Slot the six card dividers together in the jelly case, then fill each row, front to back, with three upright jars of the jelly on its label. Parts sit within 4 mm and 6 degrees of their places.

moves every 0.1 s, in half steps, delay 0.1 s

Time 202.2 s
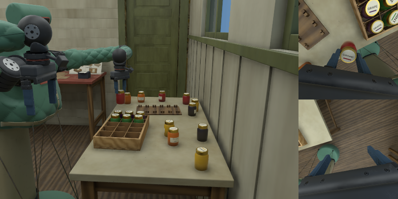C515 R423553433500600500487500401110e300517413 L457587623500600500427500432046e455536746

L491496390e581490381
L489496391e572494382
L490496393e563492380
L491496390
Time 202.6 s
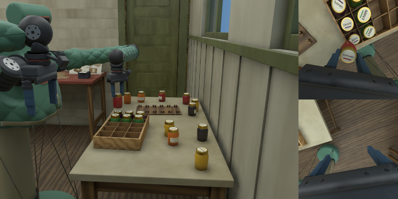C515 R423553433500600500487500401110e299516414 L456587599500600500427500432046e471533720

L491496392
L491498397
L492498407
L493496426
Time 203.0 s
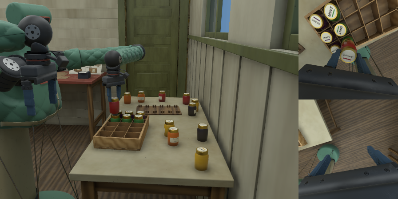C515 R423553433500600500487500401110e299516414 L454587575500600500427500432046e480533696

L495494450
L496496471
L498496490
hold
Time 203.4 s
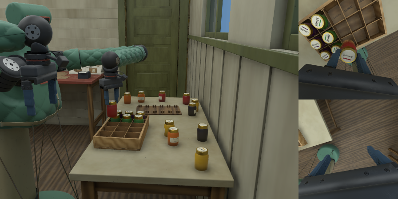C515 R423553433500600500487500401110e299516414 L453587564500600500427500432046e482533687

hold
L498508501
L497522499e503510492
L497540499
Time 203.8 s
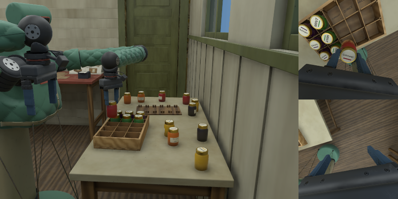C515 R423553433500600500487500401110e299516414 L453589564500600500427500432046e482534687

L498552501499500498500
L499560503
L499558503
L499548503
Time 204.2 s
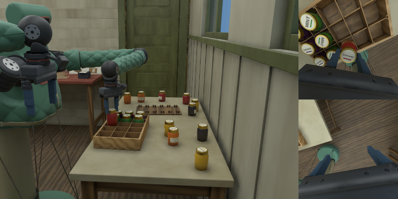C515 R423553433500600500487500401110e299516414 L454601564501600500427500432046e483541687

L496540502
L496526502
L498518501500500500516
L499506503
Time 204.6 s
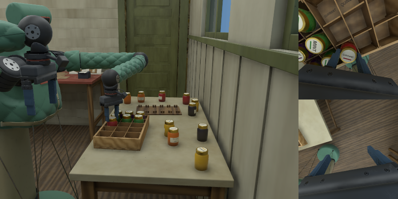C515 R423553433500600500487500401110e299516414 L453610564501600499427500432046e483545686

hold
hold
hold
hold
L498484501
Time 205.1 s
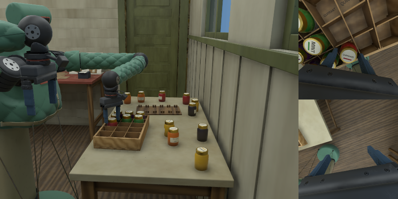C515 R423553433500600500487500401110e299516414 L453610564500600500427500432062e483546686

L500470504
L505460522
L515458544500500500508
L529470570e483484575
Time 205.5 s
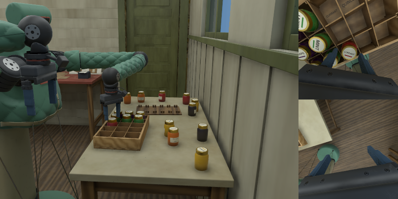C515 R423553433500600500487500401110e299516414 L454604567501600500427500432062e482542692

L538486590e474490595
Re513510494 L541496602
L543498601
L543496601
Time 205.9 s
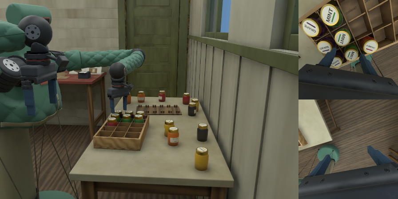C515 R423553433500600500487500401110e299516414 L463602586500600499427500432070e474540715

L539500598
L542496599
L543498601
L542498604e443502589
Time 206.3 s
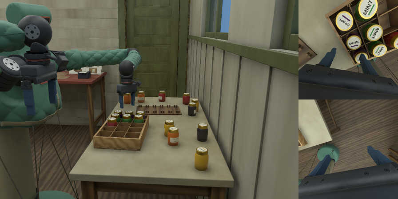C515 R423553433500600500487500401110e299516414 L472602608500600499427500432070e463541736

L540498600e444498580
L542496599e444500571
L542498599e444508566
Re515510493 L543496601e438504563
